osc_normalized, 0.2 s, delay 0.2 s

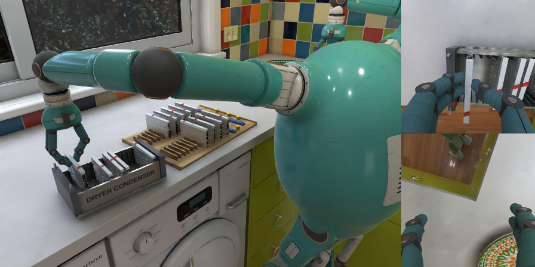R 311 -348 201, 1 1 -100, 84 54 1, 126, tips 0 -75 146, 12 74 147, -12 74 147. L 257 697 120, -3 2 -100, 12 -99 -3, 5, tips 0 12 145, 12 -10 146, -12 -10 146. Base. Camera -514 767 525, 77 -46 -45, -52 -85 -3

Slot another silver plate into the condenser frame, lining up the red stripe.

[0.000, 0.000, 0.000, 0.000, 0.000, 0.000, -1.00, 0.000, 0.000, 0.000, 0.000, 0.000, 0.000, 0.000, 0.000, 0.000, -0.004, -0.005, -0.066, 0.000, 0.000, 0.000, 1.00, 0.000, 0.009, 0.007, 0.000, -0.008, 0.005, 0.000, 0.000, 0.000, 0.000, 0.000, 0.000]
